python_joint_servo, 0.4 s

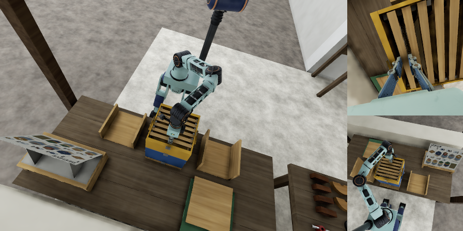R joints -47 65 -84 73 -116 -92 65, 609 101 331, 0 0 -100, -100 0 0, 21. Torso joints 362. Base. Camera 1046 104 1228, -55 -3 -83, -28 95 15
arm.servo_j([-0.823, 1.134, -1.461, 1.266, -2.019, -1.602, 1.143])
arm.gripper.move(0.021)
torso.move(0.362)
base.move(0.000, 0.000, 0.000)

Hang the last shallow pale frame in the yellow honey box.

arm.servo_j([-0.823, 1.138, -1.457, 1.272, -2.016, -1.595, 1.140])
arm.gripper.move(0.000)
